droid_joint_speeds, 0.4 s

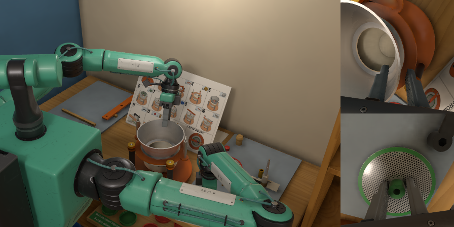R joints 101 86 -116 130 -100 77 113, 392 -410 27, 0 0 -100, -93 -36 0, 28. L joints 102 -8 -103 60 -52 89 -14, 556 -170 170, -35 -7 -93, 91 19 -36, 26. Torso joints 621. Base. Camera -575 -683 1108, 74 33 -58, 42 -91 3

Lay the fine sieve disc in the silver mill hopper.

[0.04, 0.02, 0.05, 0.02, 0.05, 0.07, -0.01, 1.00, 0.03, 0.00, 0.01, -0.01, 0.00, 0.02, -0.01, 0.76, 0.000, 0.000, 0.000, 0.000]
